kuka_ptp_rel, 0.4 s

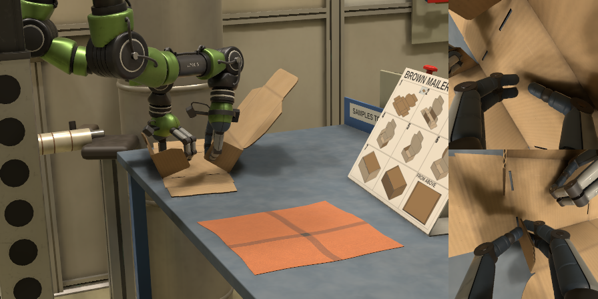R joints -28 -1 87 -10 -105 -55, 375 -30 59, -8 37 -93, 22 91 35, 0, tips 0 -8 144, 12 7 146, -12 7 146. L joints -22 -19 95 -4 -82 -34, 333 82 12, 30 -45 -84, -46 70 -54, 13, tips 0 16 130, 12 -14 130, -12 -14 131. Torso joints 784. Base. Camera -243 -1759 536, 34 91 -25, 93 -36 -4

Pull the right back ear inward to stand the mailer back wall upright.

R: PTP_REL {A1 -5.55, A2 -1.64, A3 0.80, A4 -1.74, A5 0.54, A6 13.17}
L: GRIP(21.3)
